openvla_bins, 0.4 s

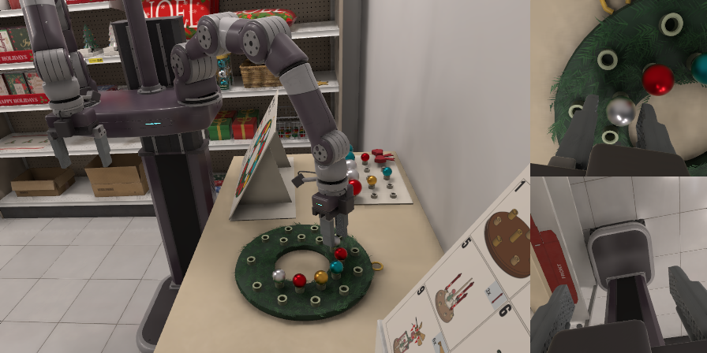R -427 -37 917, 8 88 46, -99 3 11, 94. L 166 140 910, 12 90 41, -71 37 -60, 40. Base. Camera 616, -8 -88 -46

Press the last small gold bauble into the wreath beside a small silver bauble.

128 128 128 128 128 128 255 152 76 157 131 126 127 118 128 128 128
